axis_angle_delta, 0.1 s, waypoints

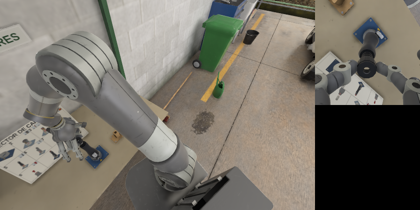R 474 313 259, 0 0 -100, -91 42 0, 29, tips 0 -29 175, 30 96 176, 0 24 177, -30 94 176. Base. Camera 1 115 943, 50 -34 -80, -57 -82 0

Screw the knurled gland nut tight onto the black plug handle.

position: 0.0 -0.1 -1.6; gripper: 1.5; thumb: 0.0 1.1 -0.4; index: 0.0 0.0 0.0; middle: 0.0 -1.7 -0.6; ring: 0.0 0.0 0.0
base: 0.0 0.0 0.0
